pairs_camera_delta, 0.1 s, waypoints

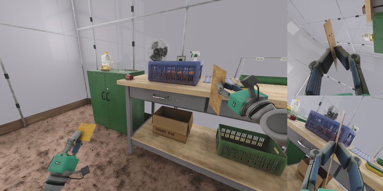R 300 -40 434, -10 -53 84, 97 -25 -4, 2. L -267 160 468, 15 -80 59, 10 60 79, 2. Base. Head 0 18. Camera 1071, 0 -95 -31

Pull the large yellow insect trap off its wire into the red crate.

R: position x=+0 y=+0 z=+0 rotation rx=+0.3 ry=+0.0 rz=+0.1 grip=-2 | L: position x=-15 y=+32 z=+5 rotation rx=-5.1 ry=-1.6 rz=-2.5 grip=-2 | base forward=+0 left=+0 turn_left=+0.0 | head pan=+0.1 tilt=+0.1
